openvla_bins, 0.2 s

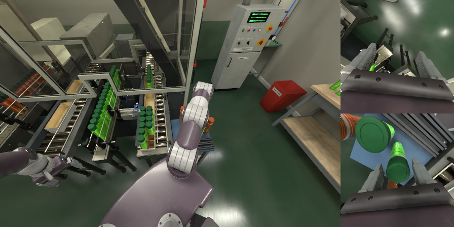R 218 71 988, 3 64 77, -63 61 -48, 66. L -484 287 538, 0 62 79, -71 56 -43, 94. Base. Head -45 52. Camera 1042, 0 -61 -79

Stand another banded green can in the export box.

128 129 128 128 128 128 71 128 128 128 128 128 128 255 128 128 128 128 128
